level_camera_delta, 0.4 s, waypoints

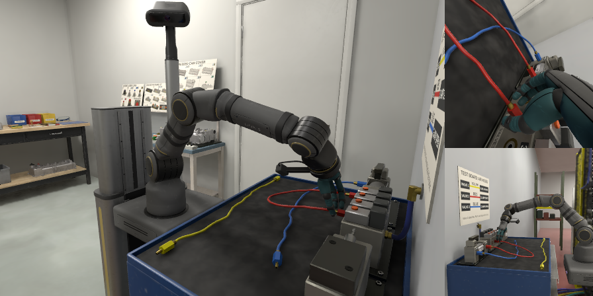R 264 258 557, 23 97 -11, 60 -5 80, 29, tips 13 18 104, 18 61 105, 3 60 105. Base. Camera 324, 0 20 98, 100 0 0

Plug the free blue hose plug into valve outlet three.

R416482456498559499499t500500500i500499500 B500500500
